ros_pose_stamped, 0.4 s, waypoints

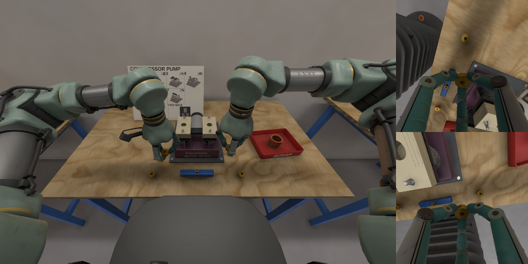R 394 -110 164, 0 0 -100, -64 -77 -1, 21, tips 0 -19 146, 16 10 146, -16 9 145. L 387 118 145, 0 0 -100, 61 79 0, 21, tips 0 19 146, 16 -9 145, -16 -10 146. Base. Head 0 45. Camera 107 0 529, 70 0 -71, 0 -100 0
right_pose: {position: {x: 0.3940, y: -0.1102, z: 0.1643}, orientation: {x: -0.940, y: 0.341, z: -0.001, w: 0.003}}
right_gripper: {position: 0.0213}
right_thumb: {thumb_x: 0.0000, thumb_y: -0.0189, thumb_z: 0.1459}
right_index: {index_x: 0.0163, index_y: 0.0095, index_z: 0.1460}
right_middle: {middle_x: -0.0157, middle_y: 0.0091, middle_z: 0.1455}
left_pose: {position: {x: 0.3874, y: 0.1177, z: 0.1445}, orientation: {x: 0.320, y: 0.947, z: 0.001, w: 0.001}}
left_gripper: {position: 0.0214}
left_thumb: {thumb_x: 0.0000, thumb_y: 0.0194, thumb_z: 0.1457}
left_index: {index_x: 0.0159, index_y: -0.0087, index_z: 0.1453}
left_middle: {middle_x: -0.0159, middle_y: -0.0096, middle_z: 0.1456}
base: {forward: 0.0000, left: 0.0000, turn_left: 0.000}
head: {pan: 0.001, tilt: 0.787}

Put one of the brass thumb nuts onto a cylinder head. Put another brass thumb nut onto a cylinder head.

right_pose: {position: {x: 0.4703, y: -0.0781, z: 0.2090}, orientation: {x: -0.988, y: -0.157, z: 0.000, w: 0.000}}
right_gripper: {position: 0.0068}
right_thumb: {thumb_x: 0.0000, thumb_y: -0.0037, thumb_z: 0.1382}
right_index: {index_x: -0.0015, index_y: -0.0029, index_z: 0.1351}
right_middle: {middle_x: 0.0001, middle_y: -0.0007, middle_z: 0.1365}
left_pose: {position: {x: 0.4214, y: 0.0924, z: 0.2055}, orientation: {x: -0.167, y: 0.986, z: 0.001, w: 0.001}}
left_gripper: {position: 0.0063}
left_thumb: {thumb_x: 0.0000, thumb_y: 0.0047, thumb_z: 0.1387}
left_index: {index_x: -0.0002, index_y: 0.0012, index_z: 0.1363}
left_middle: {middle_x: 0.0018, middle_y: 0.0014, middle_z: 0.1356}
base: {forward: 0.0000, left: -0.0001, turn_left: -0.001}
head: {pan: 0.003, tilt: 0.785}
